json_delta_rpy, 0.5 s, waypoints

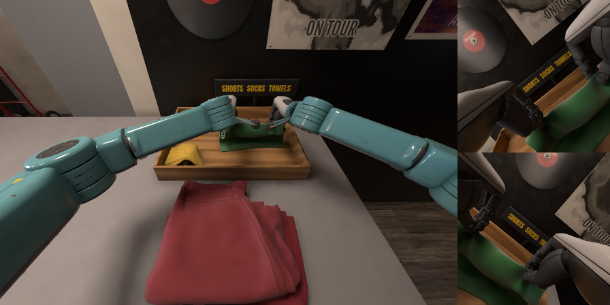R 711 -152 943, 43 9 -90, 90 0 44, 2, tips 15 32 125, 22 49 125, 3 49 127. L 714 -11 945, 43 -10 -90, -90 0 -43, 0, tips 15 -35 124, 22 -47 125, 5 -46 125. Base. Head 0 43. Camera 186 0 1283, 73 0 -68, 0 -100 0

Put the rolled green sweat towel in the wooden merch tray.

{"right": {"position": {"x": 49.6, "y": -2.0, "z": -50.2}, "rotation": {"roll": -0.1, "pitch": -2.3, "yaw": 0.1}, "grip": 0.00, "thumb": {"thumb_x": 4.9, "thumb_y": 37.6, "thumb_z": -16.8}, "index": {"index_x": -4.0, "index_y": -22.6, "index_z": -11.9}, "middle": {"middle_x": 2.4, "middle_y": -13.5, "middle_z": -7.9}}, "left": {"position": {"x": 49.0, "y": -2.1, "z": -49.9}, "rotation": {"roll": -0.1, "pitch": -2.3, "yaw": 0.1}, "thumb": {"thumb_x": 4.0, "thumb_y": -32.1, "thumb_z": -14.9}, "index": {"index_x": -4.1, "index_y": 20.7, "index_z": -11.2}, "middle": {"middle_x": -0.1, "middle_y": 11.0, "middle_z": -6.4}}}
